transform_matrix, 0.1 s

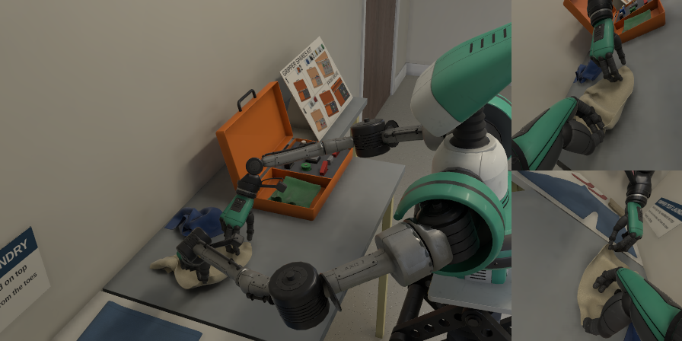R 601 -10 827, 0 0 -100, 17 99 0, 55, tips 15 12 125, 24 82 125, 6 81 125, -10 40 66, -21 39 59. L 617 177 848, 0 -2 -100, -61 79 -1, 0, tips 16 -41 122, 23 -55 124, 6 -55 124, -10 -43 56, -22 -42 51. Base. Camera -39 1122 1838, 39 -76 -51, -90 -42 -6
right matrix: -0.985 0.171 -0.004 0.601 0.171 0.985 0.002 -0.010 0.004 0.001 -1.000 0.827; gripper: 0.055; thumb: 0.015 0.012 0.125; index: 0.024 0.082 0.125; middle: 0.006 0.081 0.125; ring: -0.010 0.040 0.066; little: -0.021 0.039 0.059
left matrix: -0.790 -0.614 0.000 0.617 -0.614 0.790 -0.016 0.177 0.010 -0.012 -1.000 0.848; gripper: 0.000; thumb: 0.016 -0.041 0.122; index: 0.023 -0.055 0.124; middle: 0.006 -0.055 0.124; ring: -0.010 -0.043 0.056; little: -0.022 -0.042 0.051
base: 0.000 0.000 0.000

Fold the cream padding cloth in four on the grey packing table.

right matrix: -0.985 0.172 -0.003 0.601 0.172 0.985 0.002 -0.010 0.004 0.001 -1.000 0.821; index: 0.023 0.082 0.125; middle: 0.006 0.082 0.125; ring: -0.010 0.040 0.065
left matrix: -0.790 -0.614 0.000 0.617 -0.613 0.790 -0.016 0.177 0.010 -0.013 -1.000 0.848; thumb: 0.016 -0.048 0.120; index: 0.023 -0.050 0.122; middle: 0.006 -0.052 0.122; ring: -0.010 -0.042 0.056; little: -0.021 -0.042 0.050
